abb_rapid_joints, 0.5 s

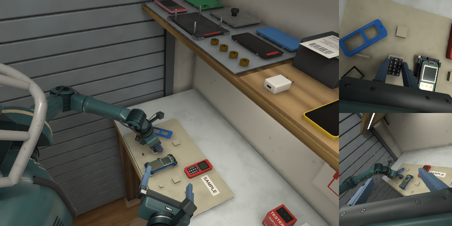R joints 21 18 -21 136 -125 65 16, 401 2 278, 46 87 -19, 78 -49 -39, 110. L joints 42 64 -56 109 -130 70 49, 486 327 35, 41 3 -91, 9 -100 0, 31. Torso joints 441. Base. Camera 252 -339 832, 30 70 -65, 93 -37 2
T_ROB_R: MoveAbsJ [20.9,17.7,-21.0,136.5,-125.4,65.2,15.6], vmax, fine, tool0;
T_ROB_R: g_MoveTo 110.0;
T_ROB_L: MoveAbsJ [42.4,63.6,-56.5,109.3,-129.7,69.9,48.9], vmax, fine, tool0;
T_ROB_L: g_MoveTo 31.5;
Set_torso [440.8];
Set_base [0.0,0.0,0.0];

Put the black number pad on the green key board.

T_ROB_L: MoveAbsJ [43.6,63.9,-55.7,111.3,-128.8,72.3,49.6], vmax, fine, tool0;
T_ROB_L: g_MoveTo 28.5;
Set_base [-0.1,0.1,0.0];
